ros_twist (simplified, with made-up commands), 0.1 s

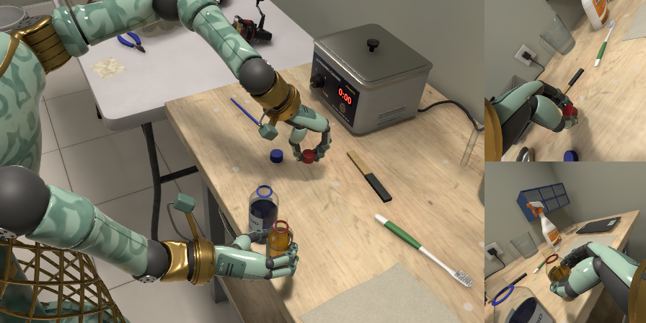R 534 63 77, 33 88 -35, 94 -35 0, 33, tips 12 16 104, 17 62 105, 3 62 105. L 527 276 70, 0 0 -100, -85 -53 0, 16, tips 13 -25 104, 20 -54 106, 5 -53 105. Camera 630 -376 675, -24 68 -69, 94 33 0

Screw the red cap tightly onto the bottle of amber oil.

right_twist: {linear: {x: -0.166, y: -0.025, z: 0.000}, angular: {x: 0.00, y: 0.00, z: 0.00}}
right_gripper: {position: 0.019}
right_thumb: {thumb_x: 0.000, thumb_y: 0.000, thumb_z: 0.000}
right_index: {index_x: 0.000, index_y: 0.000, index_z: 0.000}
right_middle: {middle_x: 0.000, middle_y: 0.000, middle_z: 0.000}
left_twist: {linear: {x: -0.083, y: 0.011, z: 0.089}, angular: {x: 0.01, y: 0.00, z: 1.13}}
left_gripper: {position: 0.001}
left_thumb: {thumb_x: 0.000, thumb_y: 0.000, thumb_z: 0.000}
left_index: {index_x: 0.000, index_y: 0.000, index_z: 0.000}
left_middle: {middle_x: 0.000, middle_y: 0.000, middle_z: 0.000}
